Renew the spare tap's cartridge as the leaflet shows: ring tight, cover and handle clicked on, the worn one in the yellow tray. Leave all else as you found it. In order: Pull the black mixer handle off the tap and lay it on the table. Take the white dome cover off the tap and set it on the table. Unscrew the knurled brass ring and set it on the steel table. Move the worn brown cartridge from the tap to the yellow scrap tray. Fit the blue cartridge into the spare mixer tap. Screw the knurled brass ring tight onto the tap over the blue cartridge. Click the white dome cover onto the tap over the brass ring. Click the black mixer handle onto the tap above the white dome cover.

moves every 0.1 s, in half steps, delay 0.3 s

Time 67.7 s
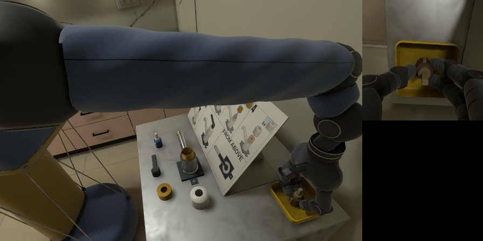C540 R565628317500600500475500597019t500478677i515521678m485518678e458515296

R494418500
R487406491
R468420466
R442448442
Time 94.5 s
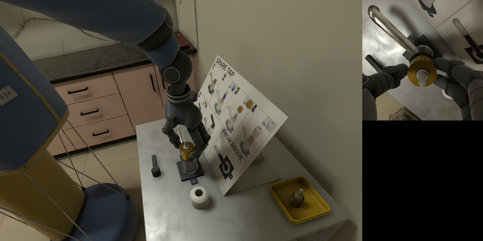C540 R492610353500600500584500447040t500465677i515528678m485528678e429463284

Rt500519494i500487496m500487496
R498496502500502500500
R498496502500530500500t500518495i500486496m500486496e509524481
R498496502498568500500
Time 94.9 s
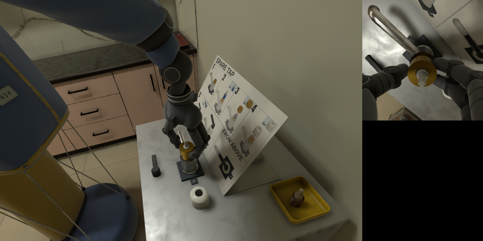C540 R492610353500600500584500446037t500467676i515527678m485527678e429463284

R498496500498592500500
R498496502498600498500
R498496502500600498500
R498496502500600500500e509530479
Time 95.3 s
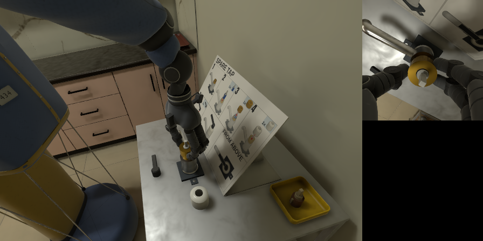C540 R492610353500600500563500423036t500468676i515526678m485527678e430467281

R498498502500600500500
R498496502498600500500
R498496502498600500500e511530485
R498498502498598500500
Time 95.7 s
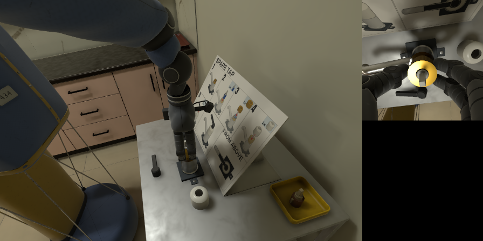C540 R492610353500600501495501400036t500468676i515526678m485527678e431473276

R498496502498600500500e509526487
R498496502498600500500
R498498502498600500500
R500496502498598498500e507526489
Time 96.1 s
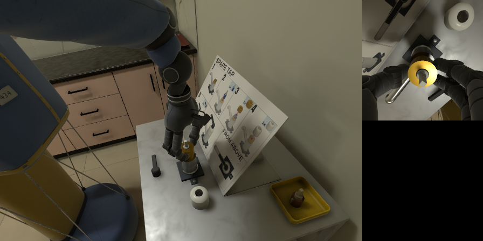C540 R492610353500600500429500429036t500468676i515526678m485527678e433478272

R500496504498598500500
R498498504498600500500e507524491
R498498502500600500500
R498496502498600500500e507524489
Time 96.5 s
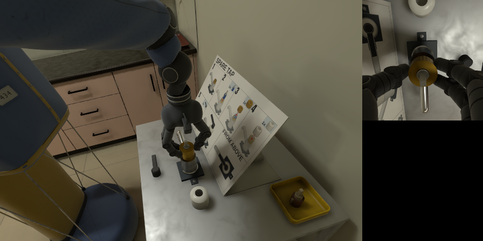C540 R492610353500600500400500495036t500468676i515527678m485528678e434484269

R500496502498600500500
R500496504498600500500e507522491
R500496504500600498500
R500496502498598498500e505522492
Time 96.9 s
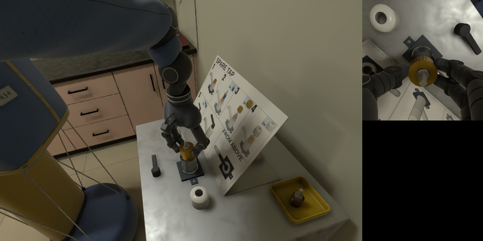C540 R492610353500600500422500563036t500468676i515527678m485527678e435489267

R500496502498600500500
R500498504500600500500e506522494
R500496502500600500500
R500496502498600500500
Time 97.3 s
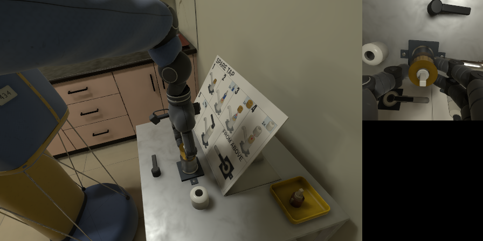C540 R492610353500600500484500599036t500468676i515527678m485527678e436493265

R500498502498600500500e506520496
R500496502498600498500
R500496502498600498500
R500496502500598500500e504522494
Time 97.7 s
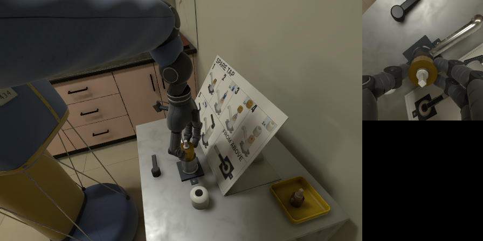C540 R492611353499600500554500584036t500468677i515527678m485527678e437498264

R500498502500594500500
R500496502500562500500
R500496502500526500500
hold
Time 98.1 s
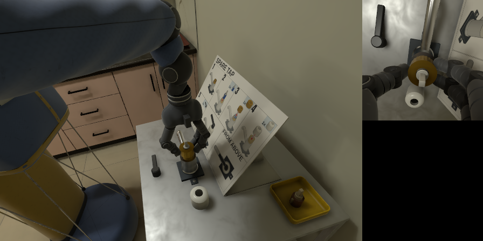C540 R492611353500600500596500526036t500468677i515526678m485527678e438501262

hold
Rt500514496i500489497m500489497e498486506
Rt500506499i500496499m500496499
Rt500499500i500501500m500501500e497478508
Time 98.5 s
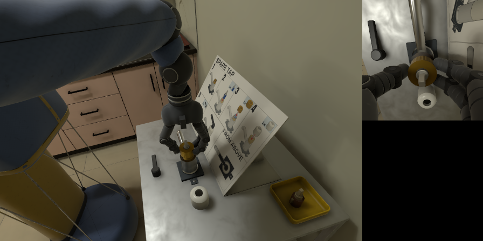C540 R492611353499600501600500506036t500468677i515526678m485527678e438503262

R498496500500492500500t500498500i500502500m500502500
R498498500500458500500t500498500i500504500m500504500e497480508
R498498502500422500500t500497500i500504500m500504500
R498496502500404498500e497480508
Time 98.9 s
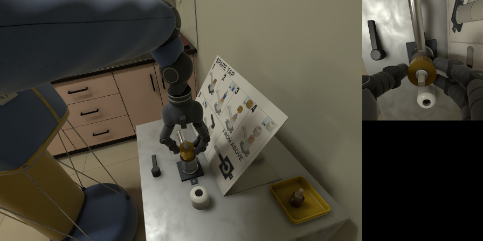C540 R492610353499600500600501507039t500466677i515527678m485528678e438500263

R496496502500400500500
R498496502500400500500t500502500i500503500m500502500e496482506
R498498502502400500500m500502500
R498498502502400500500e497484508
